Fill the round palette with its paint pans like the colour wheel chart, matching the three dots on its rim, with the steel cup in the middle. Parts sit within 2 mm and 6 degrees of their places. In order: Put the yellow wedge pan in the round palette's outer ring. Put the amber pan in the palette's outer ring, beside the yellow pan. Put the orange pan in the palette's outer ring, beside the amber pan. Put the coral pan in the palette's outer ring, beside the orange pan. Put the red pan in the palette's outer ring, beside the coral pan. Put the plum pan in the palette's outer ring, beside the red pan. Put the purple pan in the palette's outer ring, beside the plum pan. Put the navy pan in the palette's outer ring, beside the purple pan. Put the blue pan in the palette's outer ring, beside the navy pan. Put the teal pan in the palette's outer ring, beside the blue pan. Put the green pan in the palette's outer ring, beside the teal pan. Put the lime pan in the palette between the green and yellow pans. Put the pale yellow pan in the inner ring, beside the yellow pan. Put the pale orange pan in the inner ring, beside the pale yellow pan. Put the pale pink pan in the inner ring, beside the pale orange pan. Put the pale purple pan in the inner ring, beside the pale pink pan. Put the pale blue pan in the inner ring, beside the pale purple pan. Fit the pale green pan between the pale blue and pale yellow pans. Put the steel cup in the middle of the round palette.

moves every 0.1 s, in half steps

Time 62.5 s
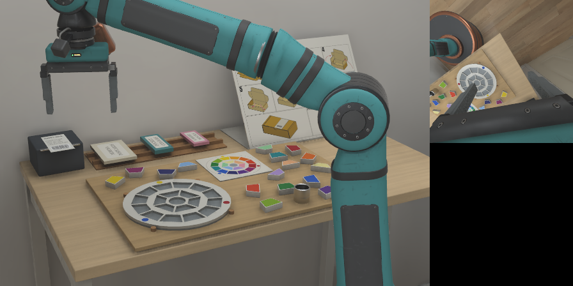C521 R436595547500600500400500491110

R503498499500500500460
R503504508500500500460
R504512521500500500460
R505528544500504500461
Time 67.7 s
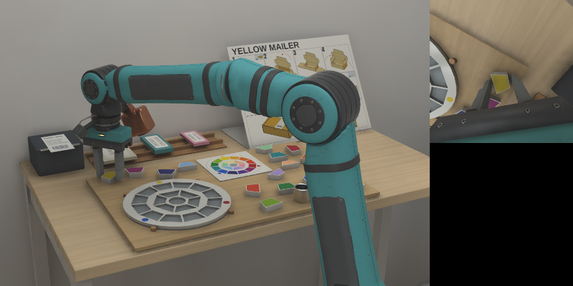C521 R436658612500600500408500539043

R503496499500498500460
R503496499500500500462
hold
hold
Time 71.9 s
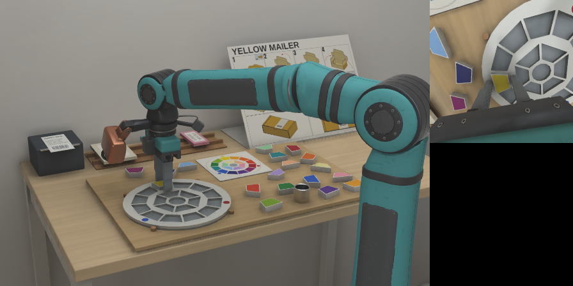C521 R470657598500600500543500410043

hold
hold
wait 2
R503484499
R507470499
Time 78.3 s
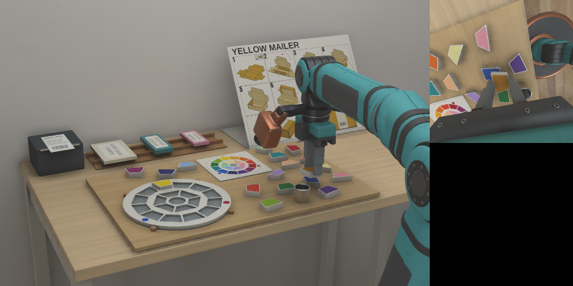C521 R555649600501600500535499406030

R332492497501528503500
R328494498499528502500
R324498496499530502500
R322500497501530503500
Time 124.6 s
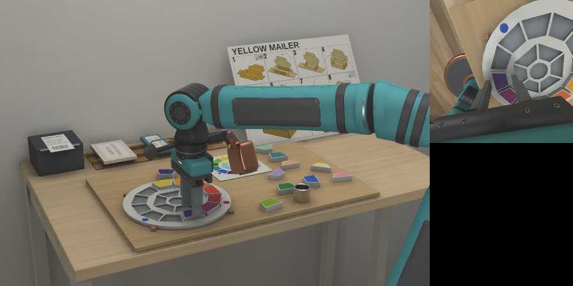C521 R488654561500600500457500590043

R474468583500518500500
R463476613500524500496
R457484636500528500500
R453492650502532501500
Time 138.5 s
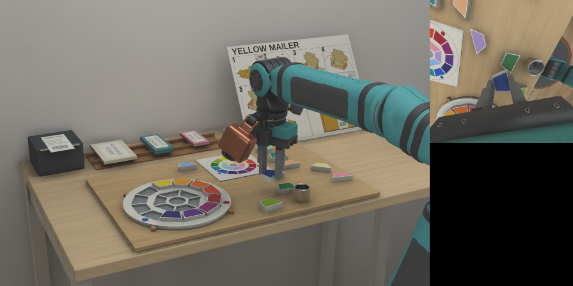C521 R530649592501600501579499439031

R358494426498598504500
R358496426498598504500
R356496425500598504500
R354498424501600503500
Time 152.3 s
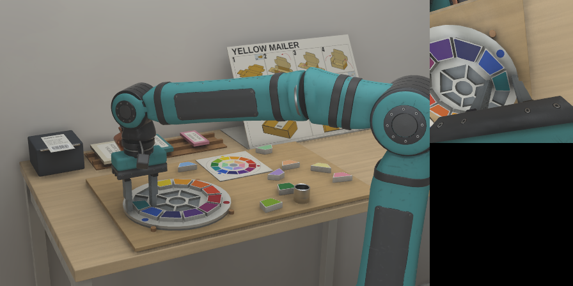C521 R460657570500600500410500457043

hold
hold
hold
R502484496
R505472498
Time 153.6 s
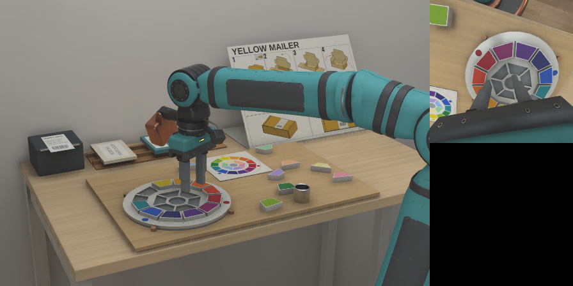C521 R492649580499600499445499416043

R662494550503420499500
R662496548503420499500
R662496548501420498500
R658496549501420498500
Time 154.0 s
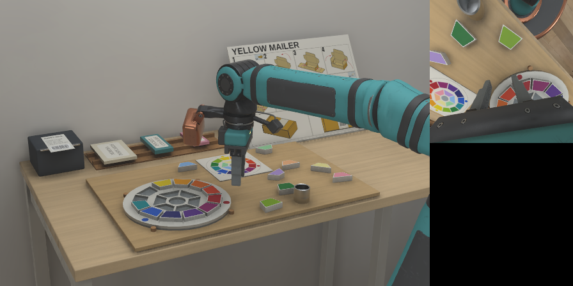C521 R517649588499600500486499401043

R646498546501426498500
R631500541501434498500
R606502532501448498500
R582502523502460496500
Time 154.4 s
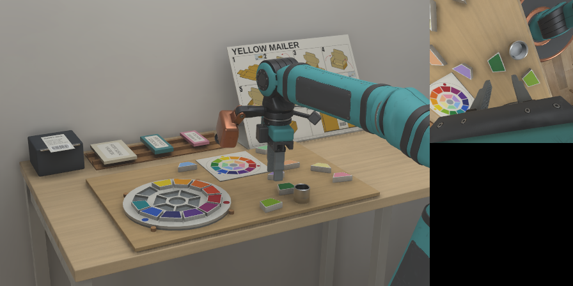C521 R537649594499600499521500402043

R554502516502474496500
R535502511501484498500
R517502506501492498500
hold
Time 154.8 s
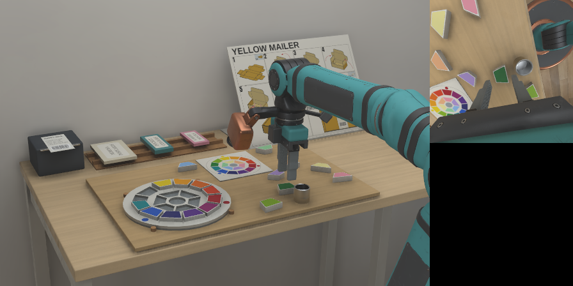C521 R543650596500600500530500405043

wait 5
R498498499
hold
hold
R501506498
R500514500
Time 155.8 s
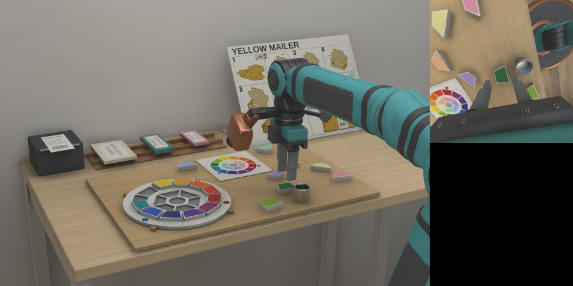C521 R543650596500600500531500405043

R500528500
R498538499
R499540497
R499536497
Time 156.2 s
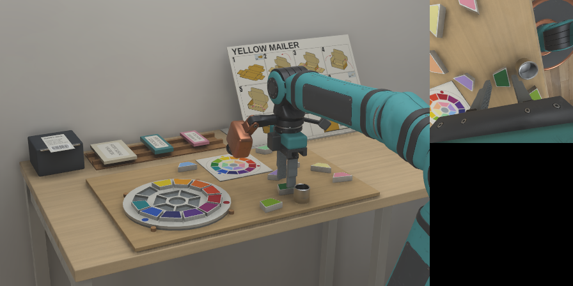C521 R542655596500600500531500405043

R501522498
hold
R501502498
R501498498502500501460
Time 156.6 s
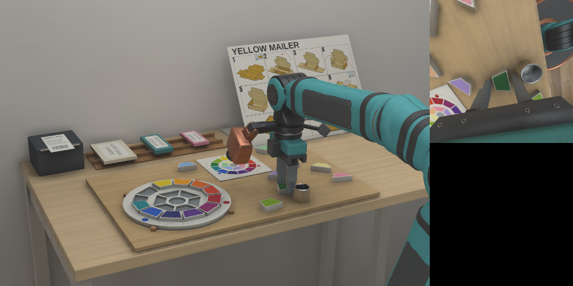C521 R542658596500600500531500405043

R501498498502500501460
R501498498500500500462
hold
hold
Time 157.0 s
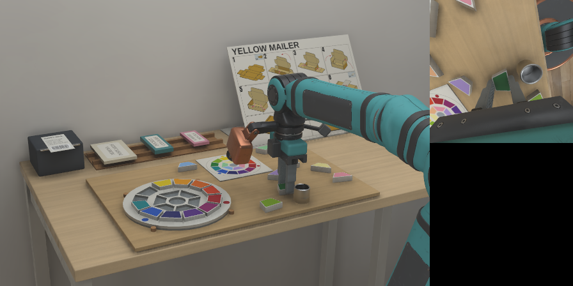C521 R543658596500600500531500405030

hold
R499484497
R495472498500502500500
R476460494502514501500
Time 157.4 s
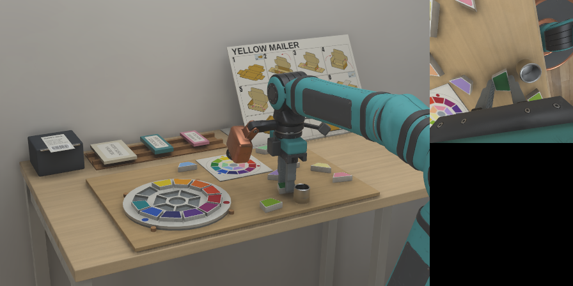C521 R542657596500600500530500405030

R452458490500532500500
R418462483500556500500
R388466476500574500500
R365476473499590502500
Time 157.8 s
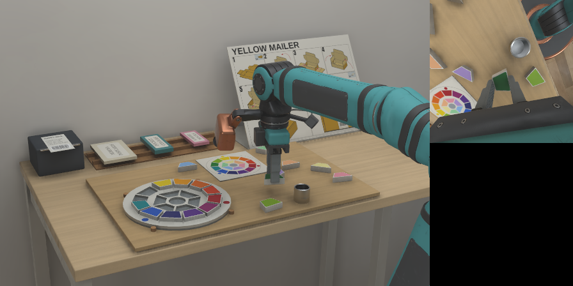C521 R532651594501600500507500400030

R352480469501598503500
R344488467501604503500
R340490466501606503500
R337496467499608502500
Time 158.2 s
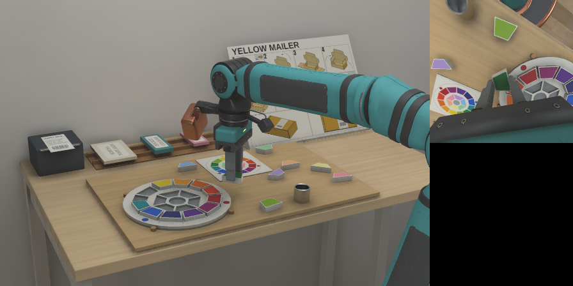C521 R508648590501600500453501411030

R336498466499610502500
R334500465499610502500
R334504465499610502500
R344508467499604502500
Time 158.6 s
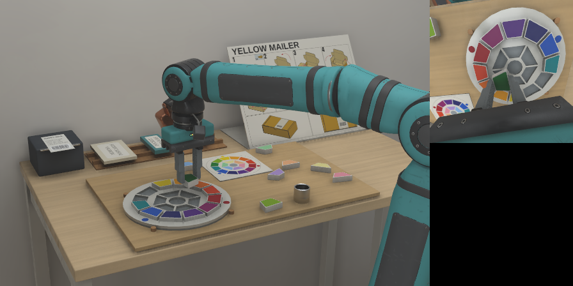C521 R483648585500600500412501453030

R360512470499594502500
R388514476500576500500
R415514480500558500500
R445512486500538500500
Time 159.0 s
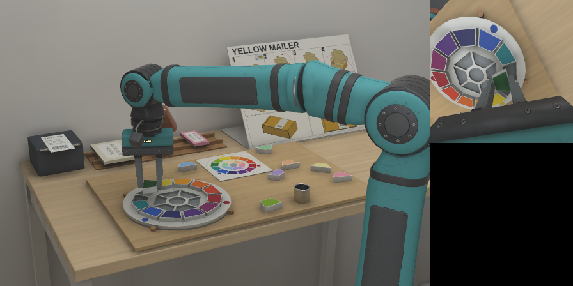C521 R462651581501600500400501497030

R469512491499524502500
R486508496
hold
hold
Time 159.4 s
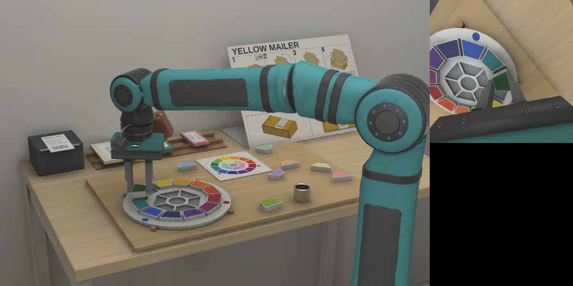C521 R458652580500600500400500508030

R501498498
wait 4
R503496499
hold
hold
R503506497
R505514498
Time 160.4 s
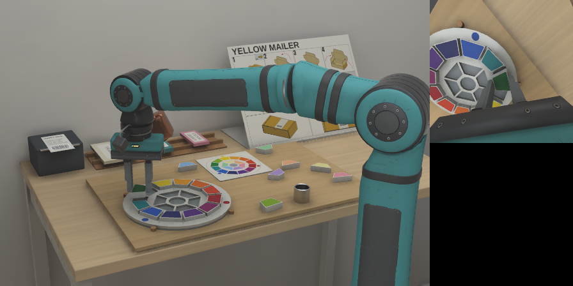C521 R458653581500600500400500508030

R505520498
R503520499
R503516499
R501512498
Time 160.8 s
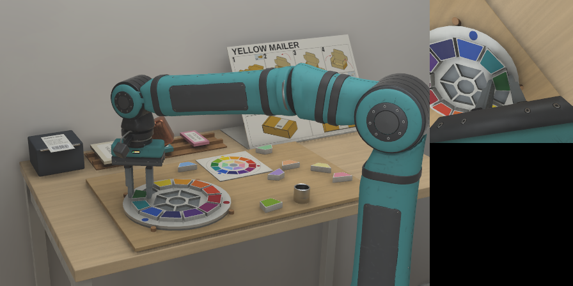C521 R458656581500600500400500508030

R503506499
hold
hold
hold
R503498499502500501513
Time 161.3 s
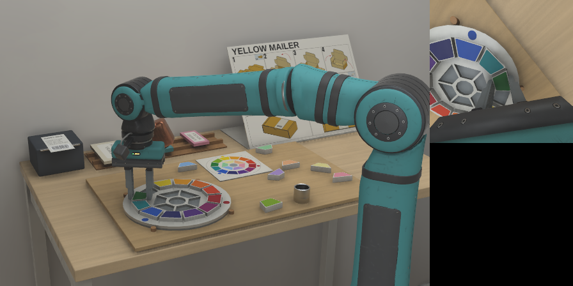C521 R458657581500600500400500508030

hold
hold
hold
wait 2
R502484496
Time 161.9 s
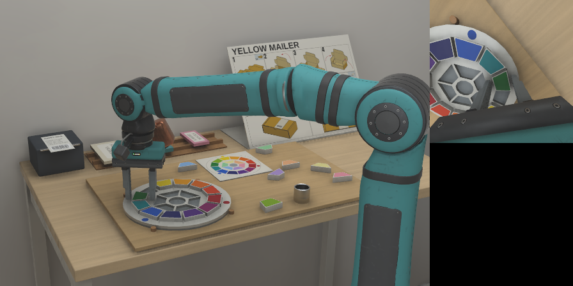C521 R458657581500600500400500508043

R506470496500496500500
R524462495500480500500
R548464495500460500500
R578470493500434500500
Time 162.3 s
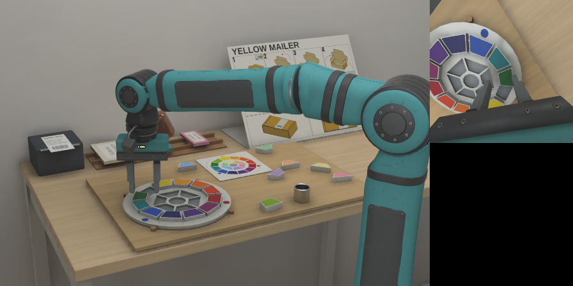C521 R462652580500600500400500496043

R603478491500412500500
R621482488500394500500
R635488488500384500500
R641490488501378498500
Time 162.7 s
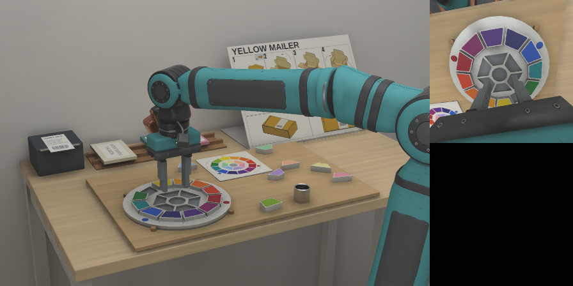C521 R481650579500600500418499443043

R644494487501376498500
R642498487500374500500
R642500487500374500500
R642502487500376500500
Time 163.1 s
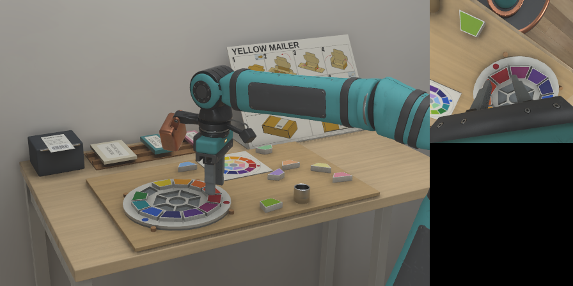C521 R503650577500600500473500404043

R637504487502380501500
R628508489501388498500
R614510490501400498500
R592514491501418498500
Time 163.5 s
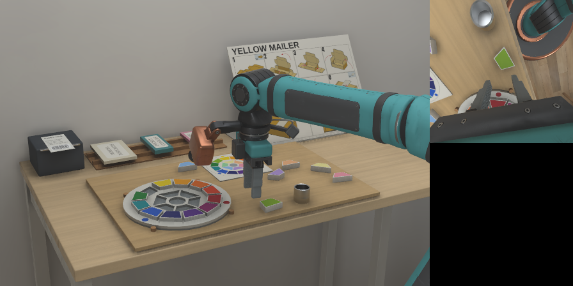C521 R523651575500600500533500405043

R571514492501436498500
R546514494501456498500
R528512497501474498500
hold
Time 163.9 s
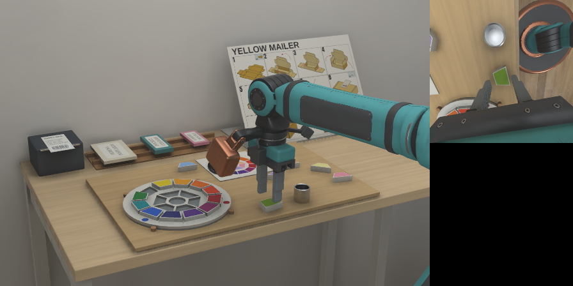C521 R531653574500600500555500416043

hold
R503502499500498500500
R500500500
hold
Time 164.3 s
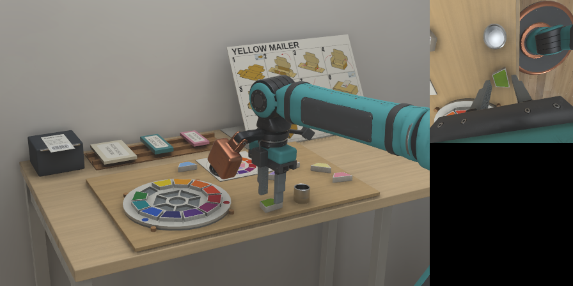C521 R532654574500600500556500417043

hold
R500506500
R501514498
R501520498
R499522497
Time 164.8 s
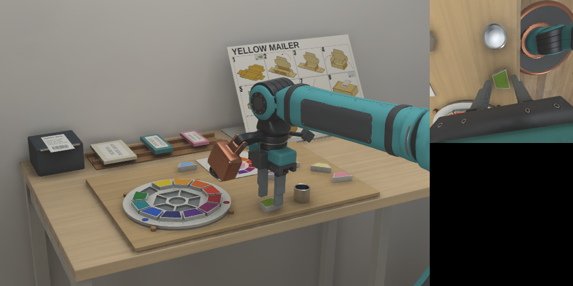C521 R532656574500600500556500417043

R498516499
hold
hold
R501500498500500500460
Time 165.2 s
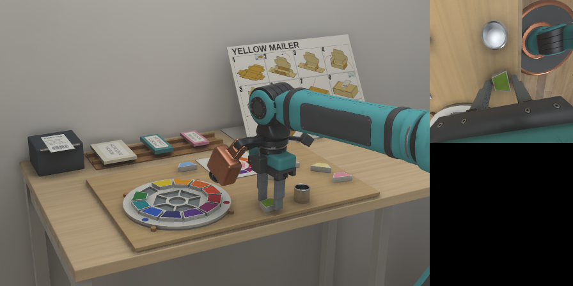C521 R531658575500600500556500417043

R501498498500500500460
R501498498500500500468
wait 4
R498500499
hold
R496500500
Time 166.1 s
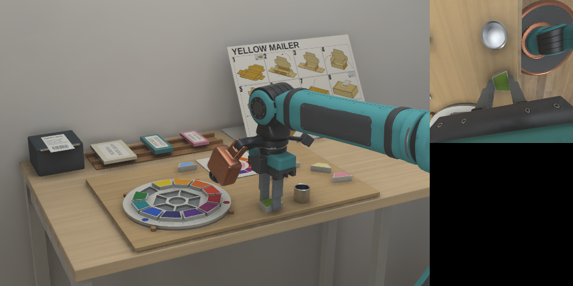C521 R531658574500600500556500417030

hold
hold
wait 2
R501486498
R498472499500504500500
